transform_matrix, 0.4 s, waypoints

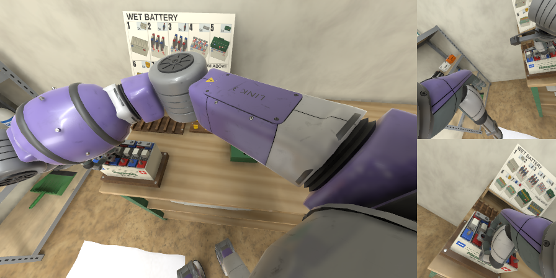R 449 138 984, 0 0 -100, 81 -59 0, 6, tips 18 32 106, 18 61 108, 7 45 63, -10 43 56. L 331 398 1095, 0 0 -100, -100 0 0, 96, tips 15 12 123, 21 -106 124, 4 -106 125, -13 -107 122. Base. Head -27 53. Camera 121 -34 1370, 53 -28 -80, -46 -89 0
right matrix: 0.590 0.807 -0.002 0.449 0.807 -0.590 0.001 0.138 0.000 -0.003 -1.000 0.984; gripper: 0.006; thumb: 0.018 0.032 0.106; index: 0.018 0.061 0.108; middle: 0.007 0.045 0.063; ring: -0.010 0.043 0.056
left matrix: 0.001 -1.000 0.002 0.331 -1.000 -0.001 -0.001 0.398 0.001 -0.002 -1.000 1.095; gripper: 0.096; thumb: 0.015 0.012 0.123; index: 0.021 -0.106 0.124; middle: 0.004 -0.106 0.125; ring: -0.013 -0.107 0.122
base: 0.000 0.000 0.000
head: -0.480 0.931

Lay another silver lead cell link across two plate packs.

right matrix: 0.611 0.791 -0.002 0.449 0.791 -0.611 0.001 0.137 0.000 -0.003 -1.000 0.978; gripper: 0.000; thumb: 0.019 0.035 0.104; index: 0.019 0.056 0.105; middle: 0.007 0.044 0.063; ring: -0.010 0.042 0.056
head: -0.479 0.930
